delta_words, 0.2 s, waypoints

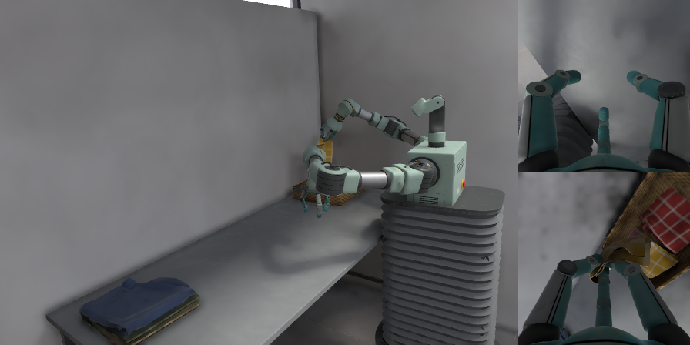R 350 355 2161, -50 77 40, 60 64 -48, 0, tips 0 -11 148, 4 4 148, -6 3 148. L 202 555 1517, 0 100 0, -90 0 45, 76, tips 0 46 147, 40 -23 147, -41 -23 147. Base. Camera 1492, -2 24 97, 100 8 0

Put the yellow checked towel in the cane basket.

R left 14 down 20 away 10 tipaway 1 tipleft 1 open 55t500536473i460475453m540477455 L right 0t500500500i500500500m500500500
